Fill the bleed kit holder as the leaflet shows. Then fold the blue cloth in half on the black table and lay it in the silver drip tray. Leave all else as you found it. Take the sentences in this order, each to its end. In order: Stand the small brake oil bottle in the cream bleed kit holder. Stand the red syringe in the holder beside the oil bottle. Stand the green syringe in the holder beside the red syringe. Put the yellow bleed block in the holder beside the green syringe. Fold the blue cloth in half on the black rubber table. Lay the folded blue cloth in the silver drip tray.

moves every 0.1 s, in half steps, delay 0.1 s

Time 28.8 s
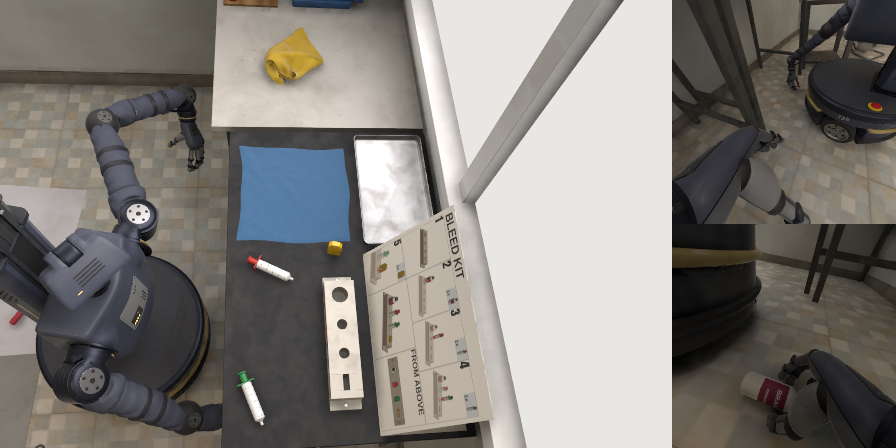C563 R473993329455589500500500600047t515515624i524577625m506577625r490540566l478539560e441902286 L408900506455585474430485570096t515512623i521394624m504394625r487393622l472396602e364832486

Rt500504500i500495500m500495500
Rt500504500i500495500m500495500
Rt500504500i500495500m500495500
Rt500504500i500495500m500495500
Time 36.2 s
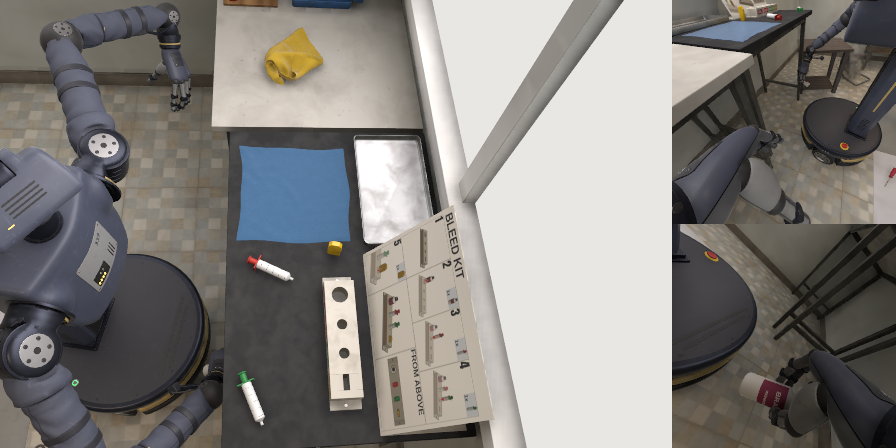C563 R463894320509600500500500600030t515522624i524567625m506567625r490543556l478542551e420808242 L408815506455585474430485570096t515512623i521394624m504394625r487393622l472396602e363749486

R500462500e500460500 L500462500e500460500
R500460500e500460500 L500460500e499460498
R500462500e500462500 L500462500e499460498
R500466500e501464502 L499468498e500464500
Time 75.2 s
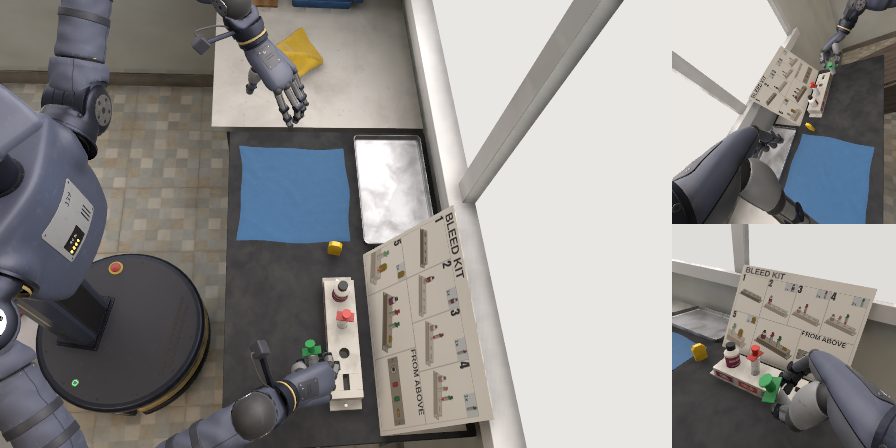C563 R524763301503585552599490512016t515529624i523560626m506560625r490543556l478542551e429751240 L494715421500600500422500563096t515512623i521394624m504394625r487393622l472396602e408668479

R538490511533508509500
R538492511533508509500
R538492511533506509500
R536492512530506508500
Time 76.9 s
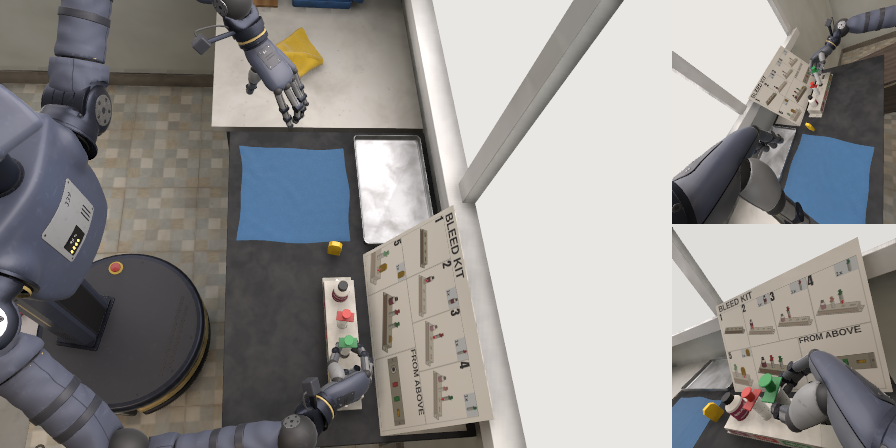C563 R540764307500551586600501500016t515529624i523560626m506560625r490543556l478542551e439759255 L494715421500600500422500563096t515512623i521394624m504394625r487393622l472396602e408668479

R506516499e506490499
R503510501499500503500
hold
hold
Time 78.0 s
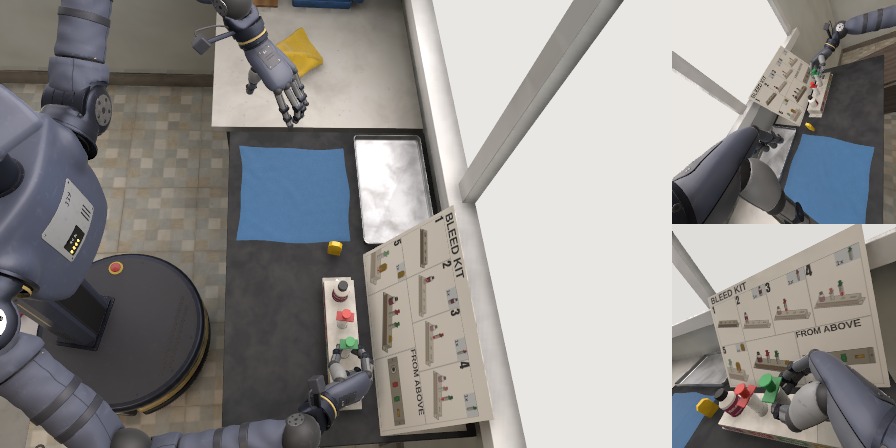C563 R541768307498553585600505500016t515529624i523560626m506560625r490543556l478542551e440758255 L494715421500600500422500563096t515512623i521394624m504394625r487393622l472396602e408668479

R500502500
hold
R500502500
R500502500
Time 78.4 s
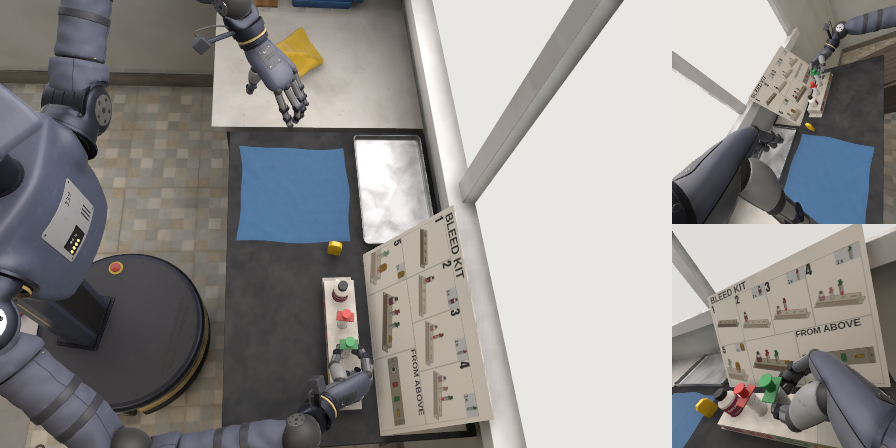C563 R541768307498553585600505500016t515529624i523560626m506560625r490543556l478542551e440758255 L494715421500600500422500563096t515512623i521394624m504394625r487393622l472396602e408668479

R500504500
hold
R498504501
R498506501
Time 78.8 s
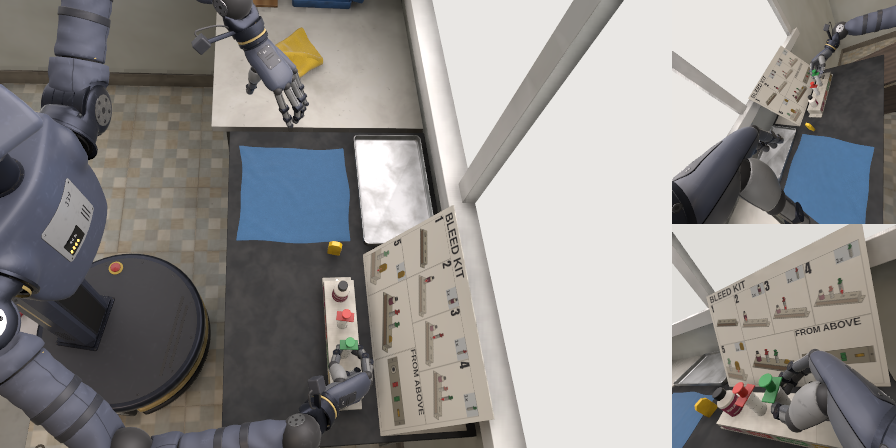C563 R541769307498553585600505500016t515529624i523560626m506560625r490543556l478542551e440758256 L494715421500600500422500563096t515512623i521394624m504394625r487393622l472396602e408668479

R500510500
R500510500
R500510500
R500510500
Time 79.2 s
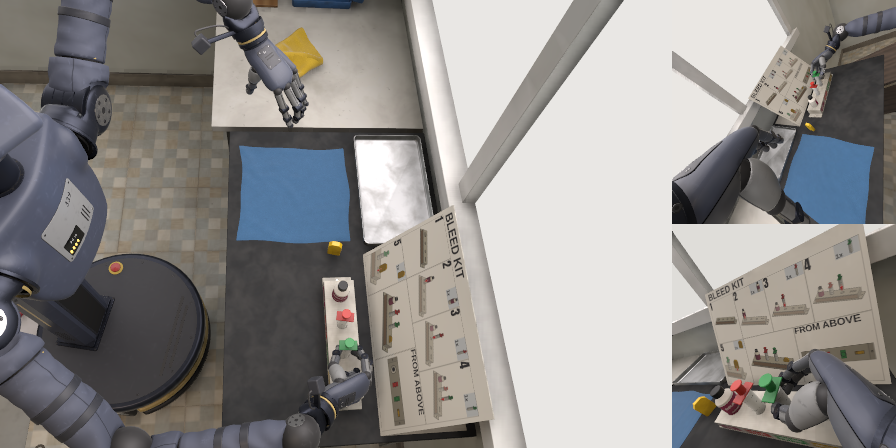C563 R541771307498553585600505500016t515529624i523560626m506560625r490543556l478542551e440759256 L494715421500600500422500563096t515512623i521394624m504394625r487393622l472396602e408668479

R500510500
R500510500
R500510500
R499508498
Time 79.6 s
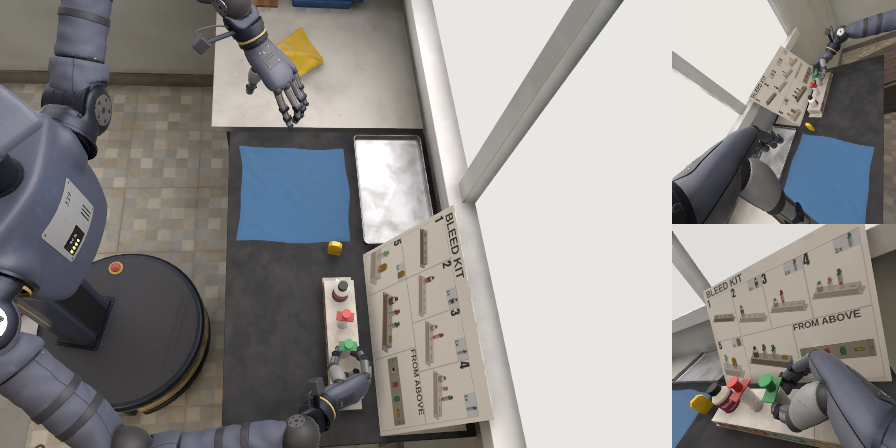C563 R541773307498553585600505500016t515529624i523560626m506560625r490543556l478542551e439760257 L494715421500600500422500563096t515512623i521394624m504394625r487393622l472396602e408668479

R499506498
Rt501514496i499491497
Rt501516496i499490497m500494498
Rt501517495i498489496m500494497
hold
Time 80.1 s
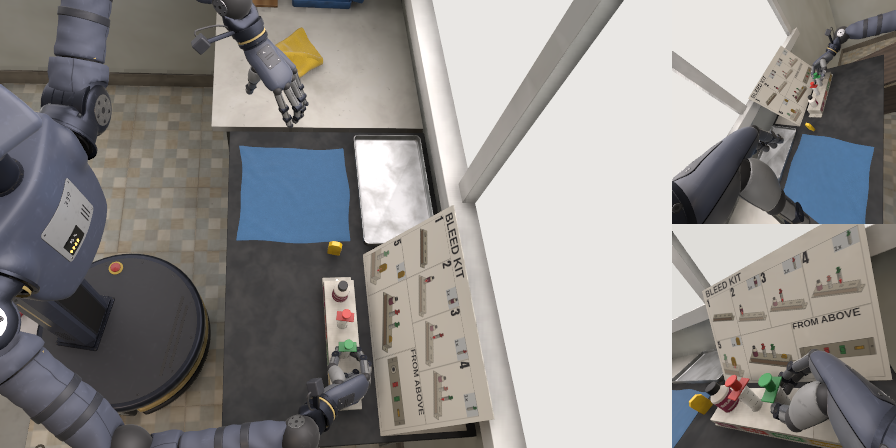C563 R541774307498553585600504500016t515529625i524560626m506560625r490543556l478542551e439760257 L494715421500600500422500563096t515512623i521394624m504394625r487393622l472396602e408668479

Rt500508498i499495499m500497499
Rt500499500i500501500m500501500
Rt500498500i500502500m500502500
Rt500497500i500503500m500503500
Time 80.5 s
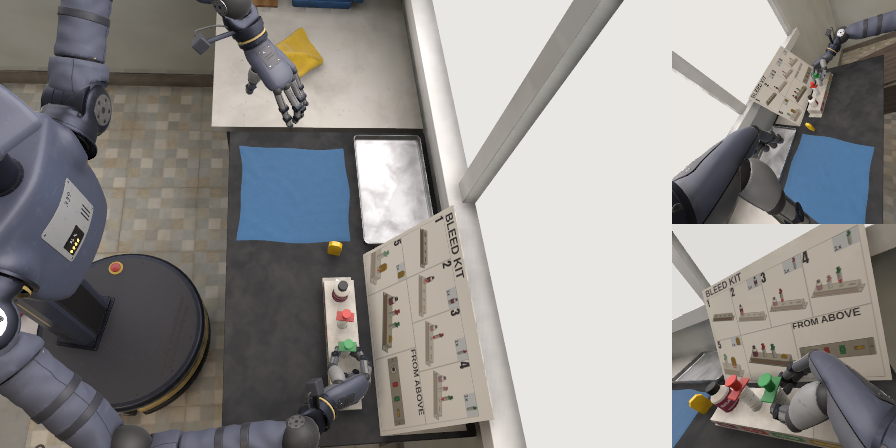C563 R541774307498553585600504500018t515528625i524561626m506561625r490543556l478542551e439760257 L494715421500600500422500563096t515512623i521394624m504394625r487393622l472396602e408668479

Rt500497500i500504500m500504500
Rt500493500i500511500m500509501r500498502l500499502
Rt500489500i500515500m500514501r500499504l500499503
Rt500492499m500512500r500498507l501498506
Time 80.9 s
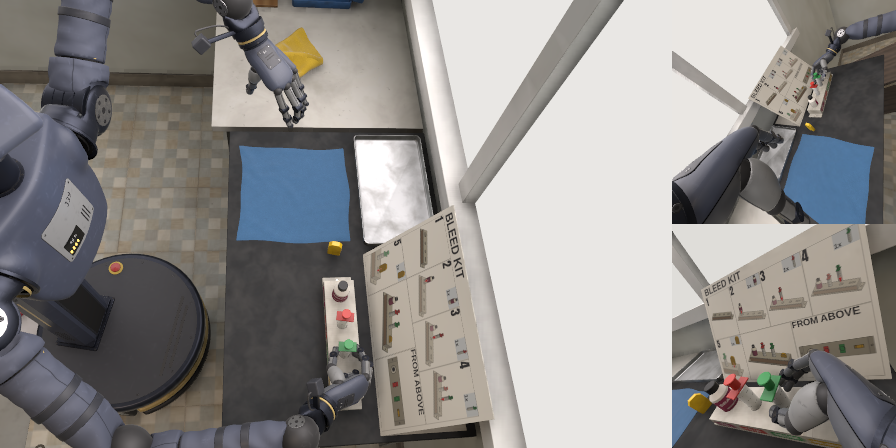C563 R541774307498553585600505500035t515521625i524571626m506570626r490542557l478541552e439760257 L494715421500600500422500563096t515512623i521394624m504394625r487393622l472396602e408668479

Rt500495500l501499503
Rt500499500r500499503l501498504
Ri500500499r500500502l501499503
Rr500500502
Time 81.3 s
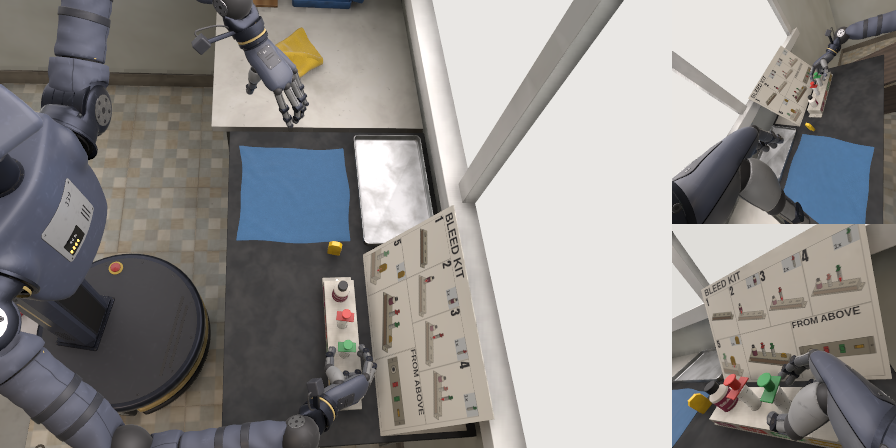C563 R541774307498553585600505500047t515516624i524578626m506577625r490541563l478539557e439760257 L494715421500600500422500563096t515512623i521394624m504394625r487393622l472396602e408668479

Rr500500502
Rr500500502l500500501
Rl500500501
R499498498
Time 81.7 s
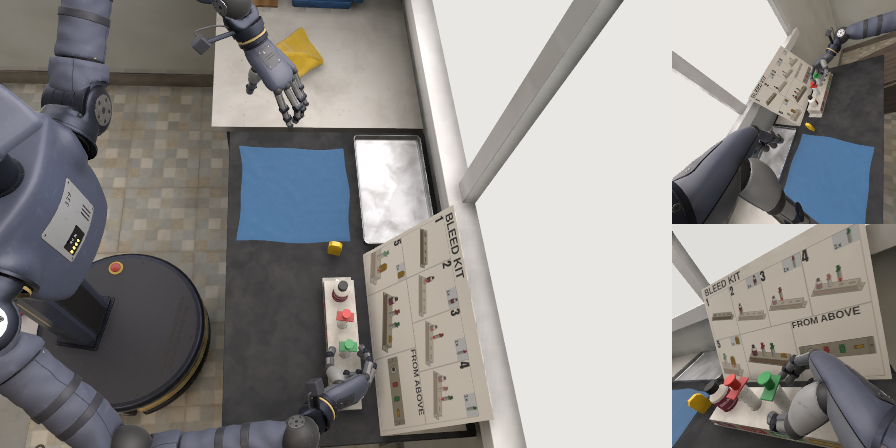C563 R541774307498553585600505500046t515516625i524577625m506577625r490541565l479539559e439760257 L494715421500600500422500563096t515512623i521394624m504394625r487393622l472396602e408668479

R500488491
R500472478
R497454461
R491440449497498499500
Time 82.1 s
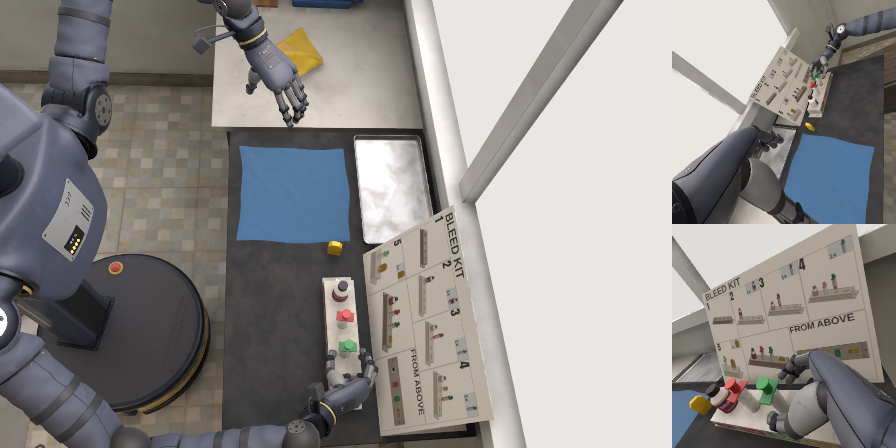C563 R541770304498553585600505500046t515516625i524577625m506577625r490541566l479539559e439759256 L494715421500600500422500563096t515512623i521394624m504394625r487393622l472396602e408668479

R471442447488494497500
R446454457477490493500
R429466463470488492500
R425472467468486493500
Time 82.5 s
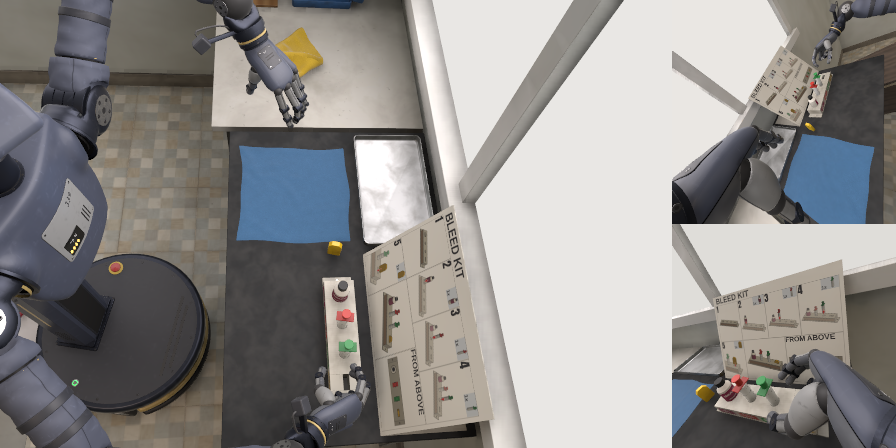C563 R530758292495566575600501505046t515516625i524577625m506577625r490541566l479539559e433752244 L494715421500600500423500563096t515512623i521394624m504394625r487393622l472396602e408668479

R424476470468486493500
R425478472469486490500
R424476470469486490500e449466453
R424476470468486493500e448464456
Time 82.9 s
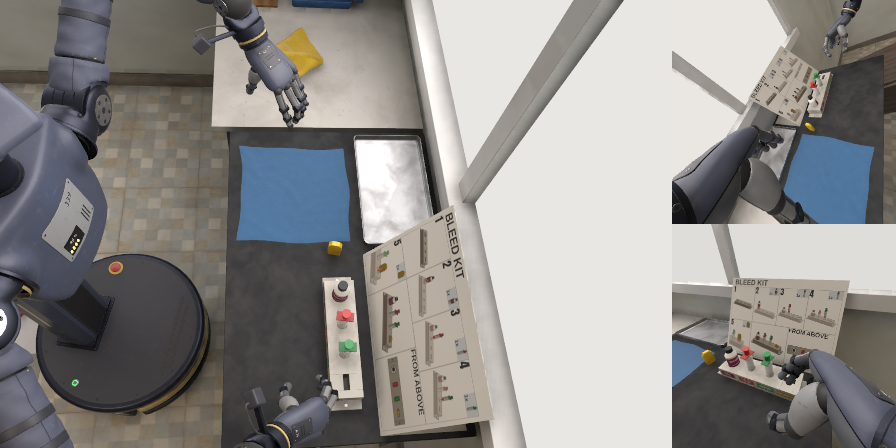C563 R516754285494581559599497514046t515516625i524577625m506577625r490541566l479539559e424748236 L494715421500600500422500563096t515512623i521394624m504394625r487393622l472396602e408668479

R423476472468486493500e451464461
R423478472468486493500e448466465
R425478472468486493500e444462467
R424478470468484493500
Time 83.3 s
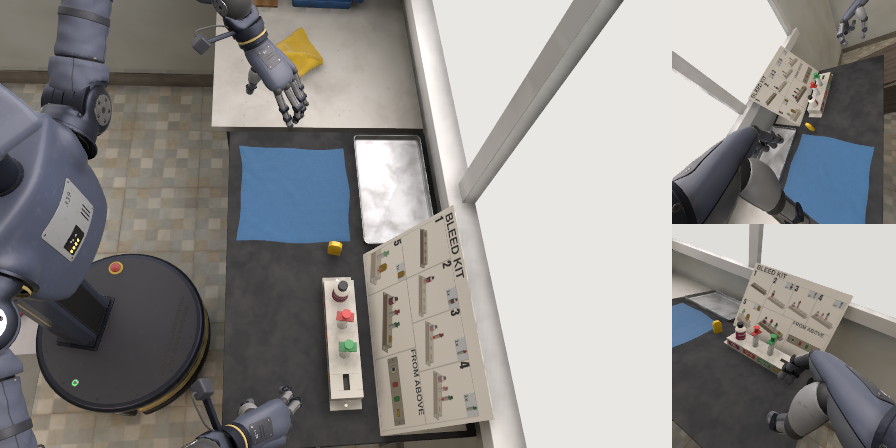C563 R498750278494593536597496525046t515516625i524577625m506577625r490541566l479539559e412740227 L494715421500600500422500563096t515512623i521394624m504394625r487393622l472396602e408668479

R425478472470486492500
R428478474472488493500
R436482477473488495500
R447486481478490495500
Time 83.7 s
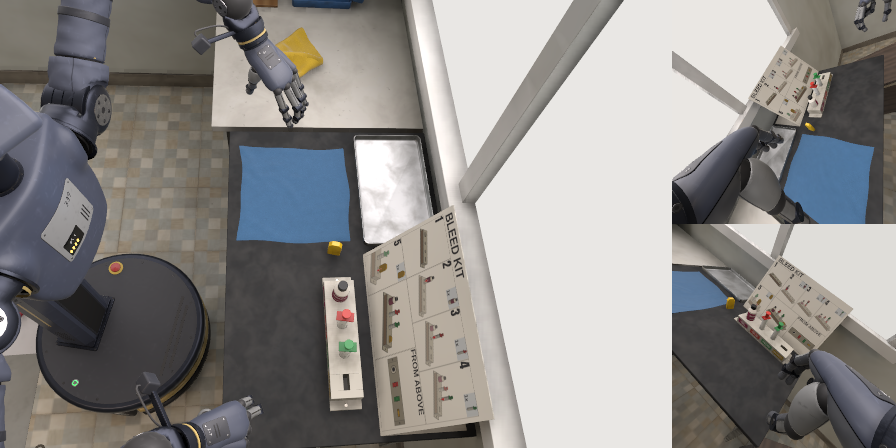C563 R482745271498599513594497535046t515516625i524577625m506577625r490541566l479539559e398731221 L494715421500600500423500563096t515512623i521394624m504394625r487393622l472396602e408668479

R459488484483492497500 L500500500
R470492488488494499500
R481496493493496499500
R491498495496498500500
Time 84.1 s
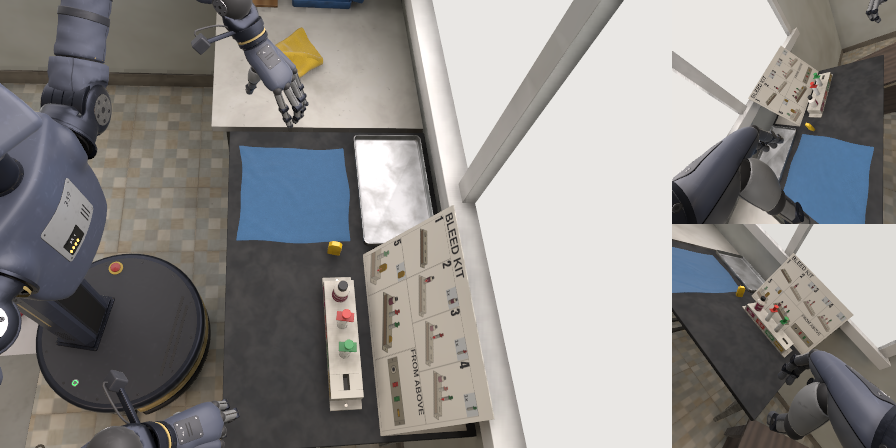C563 R474743268500600501592500540046t515516625i524577625m506577625r490541566l479539559e389724218 L494715421500600500422500563096t515512623i521394624m504394625r487393622l472396602e408668479

R496498497
hold
hold
B501500502
B505500511
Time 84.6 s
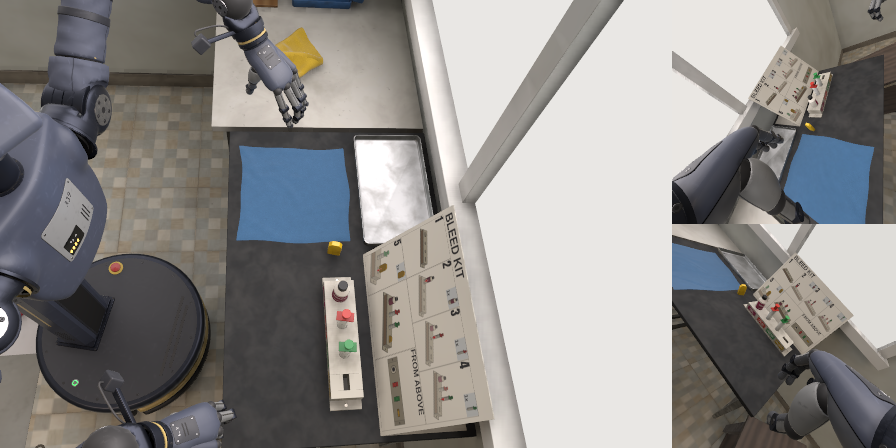C563 R473743267500600500591500541046t515516625i524577625m506577625r490541566l479539559e388723218 L494715421500600500422500563096t515512623i521394624m504394625r487393622l472396602e408668479

B512500528
R505502502500500500500 L504502503 B519501545
R507502506 B524501557
L503502505498498501500 B527502562
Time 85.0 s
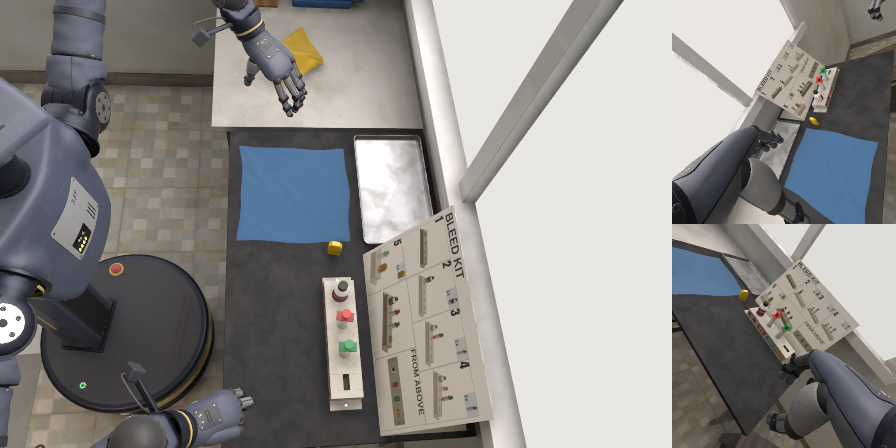C563 R488743277500600500587500549046t515516625i524577625m506577625r490541566l479539559e413723220 L493715432500600501417500555096t515512623i521394624m504394625r487393622l472396602e401668481

L499500503 B526502561
L497500499500500500500 B523501553
R497498499 B518501538
B510500523
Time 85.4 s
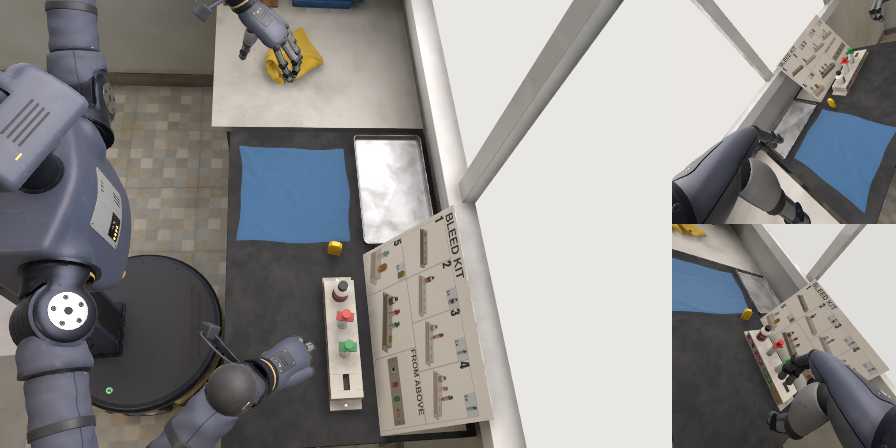C563 R511743298500600500577500564046t515516625i524577625m506577625r490541566l479539559e445723228 L490716452500600500408500539096t515512623i521394624m504394625r487393622l472396602e391668484

R498500496 L499498498
R495498494 L496496497
hold
R500500500
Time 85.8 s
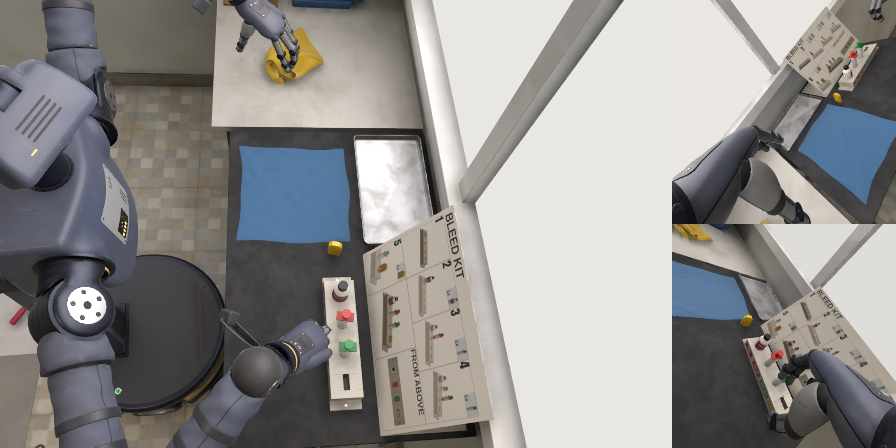C563 R514743301500600500575500566046t515516625i524577625m506577625r490541566l479539559e447723229 L488715454500600500407500537096t515512623i521394624m504394625r487393622l472396602e390668484

hold
L503502501
L499500498
hold
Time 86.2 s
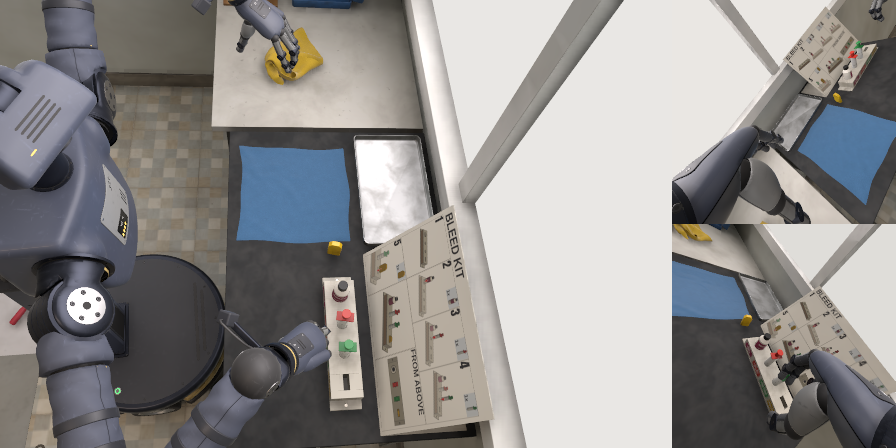C563 R514743301500600500575500566046t515516625i524577625m506577625r490541566l479539559e447723229 L489716454500600500407500537096t515512623i521394624m504394625r487393622l472396602e390668484

hold
hold
R506506522500494500500t500505500i500496500m500495500
R512514545500488500500
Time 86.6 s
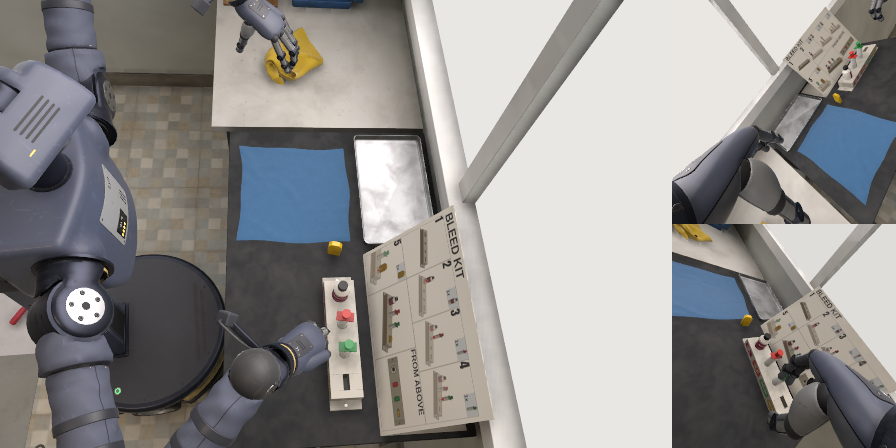C563 R514743301500600500575500566046t515516625i524577625m506577625r490541566l479539559e447723229 L489715454500600500407500537096t515512623i521394624m504394625r487393622l472396602e390668484

R520522566500482500500i500496500
R525526581500478500500t500503499i500499500m500499500
R526528592500474500500t500509498i499497500m500497499r500500498l500500498
R528530595500474500500t500502500i500499500m500499500r500499500l501500500
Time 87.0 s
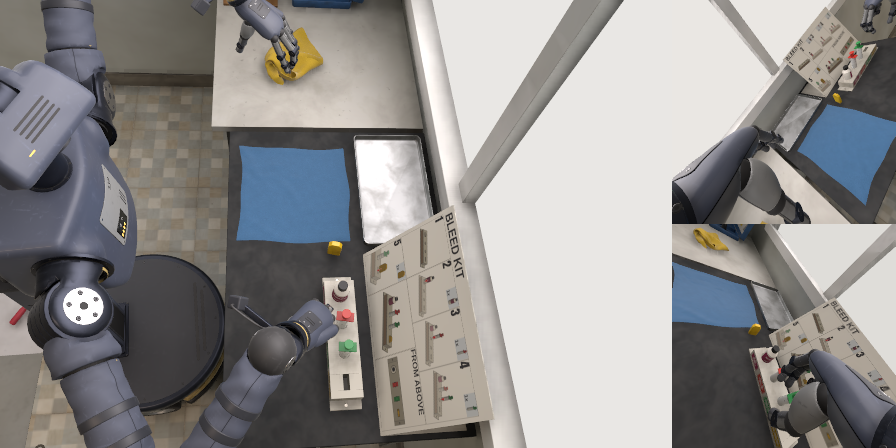C563 R518747314500600500566500575037t515521624i524573625m506573625r490541566l479539559e461734237 L489715454500600500407500537096t515512623i521394624m504394625r487393622l472396602e390668483

R528530595499474498500t500507499i500496500m500496499r500500499l500500499
R526530596499474498500t500495501i500501501m500501501r500500502l500500501
R527530598502474499500r500500501l500500501
R528530597502474499500i500502500
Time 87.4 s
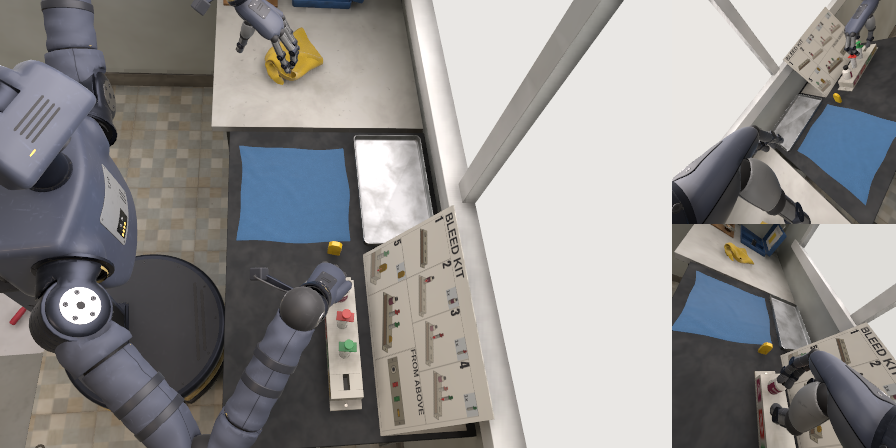C563 R525755338499600499547501588031t515525624i524571626m506571625r490540565l478539559e481744259 L489715454500600500407500537096t515512623i521394624m504394625r487393622l472396602e390668483

R528530595500474500500
R526530596500474500500
R526528592501474497500
R524528584501476497500
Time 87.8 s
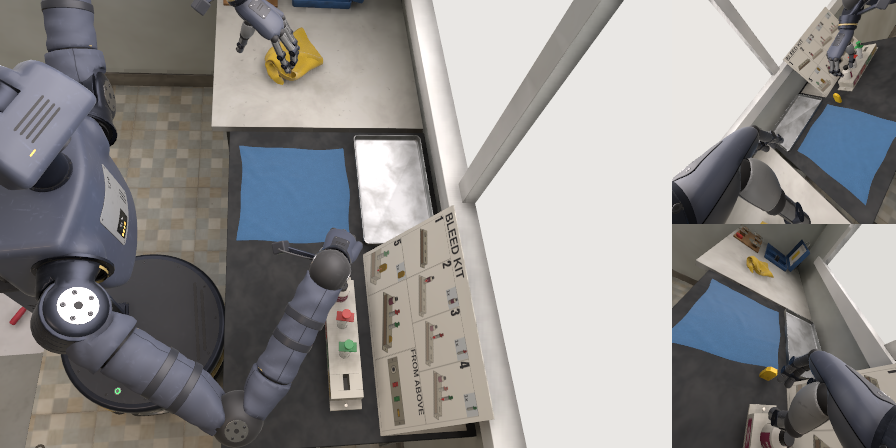C563 R531761357499600499531501595036t515521624i524572625m506572625r490540566l479539560e489746273 L489715454500600500407500537096t515512623i521394624m504394625r487393622l472396602e390668483

R519534564502482499500
R512540543502488499500
R506538522
R503532505
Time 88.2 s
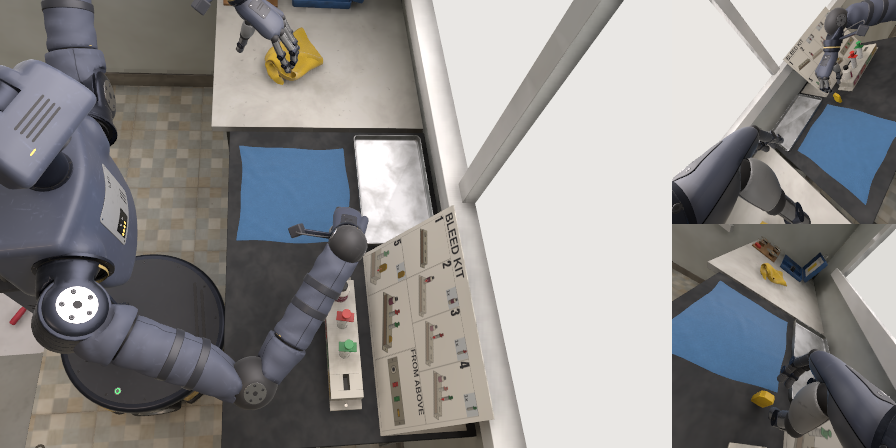C563 R535769372499600499516501599036t515521624i524573625m506572625r490540566l479539560e493748287 L489716454500600500407500537096t515512623i521394624m504394625r487393622l472396602e390668483

R500520500
R500510500
hold
hold
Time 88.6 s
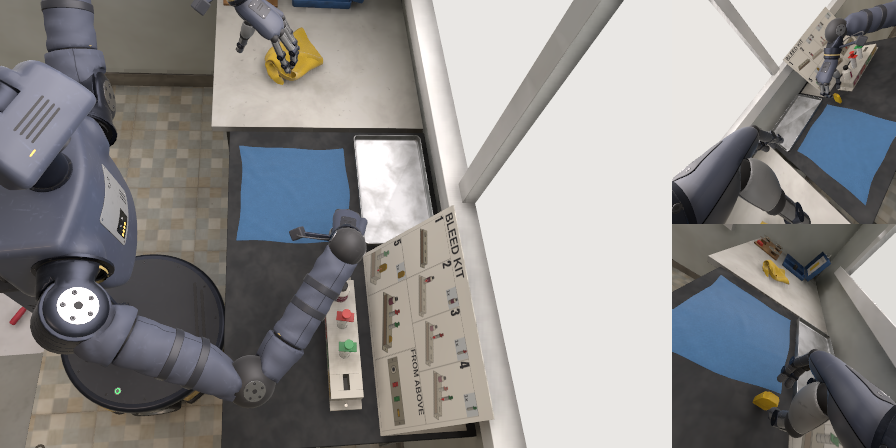C563 R536774373500600500516500599036t515521624i524573625m506572625r490540566l479539560e492751287 L489715454500600500407500537096t515512623i521394624m504394625r487393622l472396602e390668484

hold
R499508498
R499516498500498500500
R500524500
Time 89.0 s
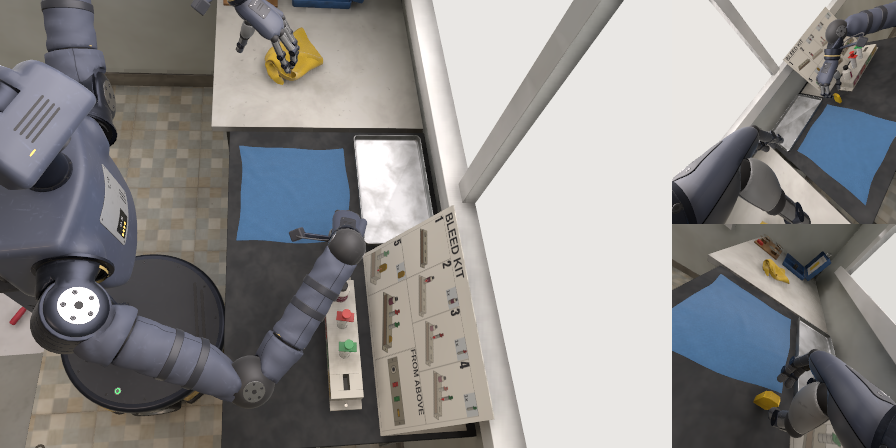C563 R535775373500600500516500599036t515521624i524573625m506572625r490540566l479539560e492751287 L489715454500600500407500537096t515512623i521394624m504394625r487393622l472396602e390668484

R500526500500500500500
R500522500
R500516500
R500508500
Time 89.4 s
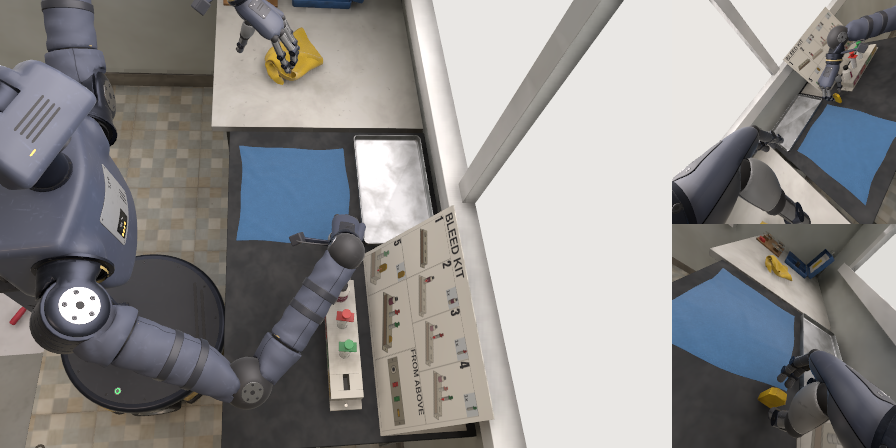C563 R536780373500600500516500599036t515521624i524573625m506572625r490540566l479539560e491753287 L489715454500600500407500537096t515512623i521394624m504394625r487393622l472396602e390668484

hold
hold
Rt500506500i500496500m500495500
hold
Ri500496500m500495500
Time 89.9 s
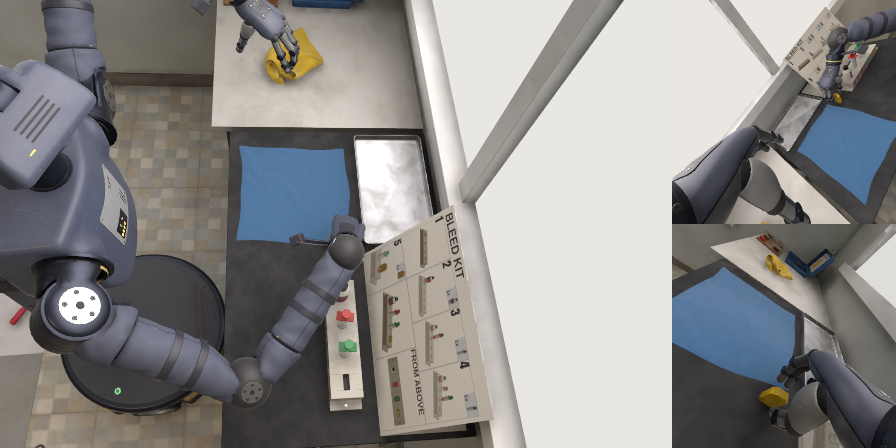C563 R536781373500600500516500599031t515524624i524571625m506570626r490540566l479539560e491754287 L489715454500600500407500537096t515512623i521394624m504394625r487393622l472396602e390668484

Rt500504500i500496500m500495500
Rt500504500i500496500m500495500
Ri500495500m500495500
Rt500504500i500495500m500494500
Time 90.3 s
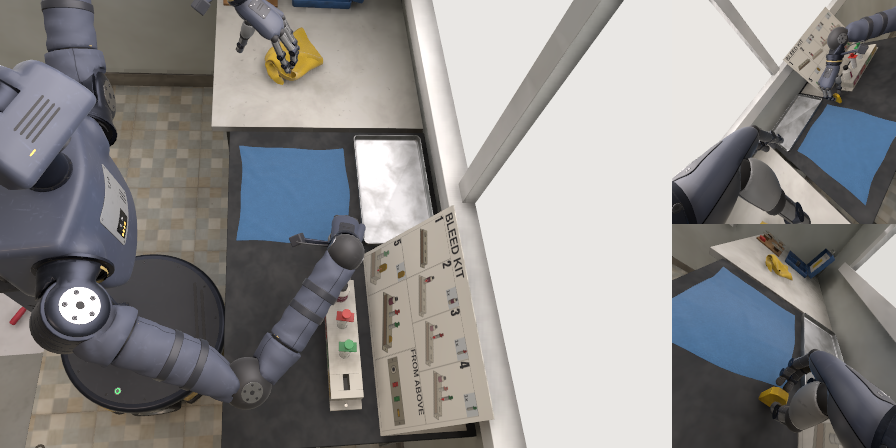C563 R536781373500600500516500599020t515529624i524566625m506563626r490540566l479539560e491754287 L489715454500600500407500537096t515512623i521394624m504394625r487393622l472396602e390668484

Rt500504500i500495500m500495500
Rt500504500i500495500m500494500
Rt499504500i500495500m500494500
Rt499502500i500495500m500497500
